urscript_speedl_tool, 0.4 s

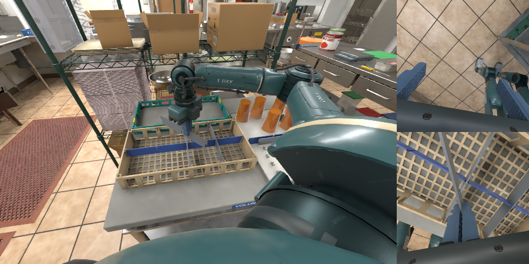R -39 363 407, 0 100 0, 63 0 78, 2. L -554 263 -95, 0 100 0, 77 0 64, 110. Base. Head -40 42. Camera 520, 0 67 74, 100 0 0

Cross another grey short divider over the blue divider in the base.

speedl(in_tool([0.078, -0.098, 0.013, 0.01, 0.00, 0.72]), a=5) # right
rq_move(255) # right
speedl(in_tool([0.000, 0.000, 0.000, 0.00, 0.00, 0.00]), a=5) # left
rq_move(0) # left
set_base([0.000, 0.000, 0.000])
set_head([0.00, 0.00])
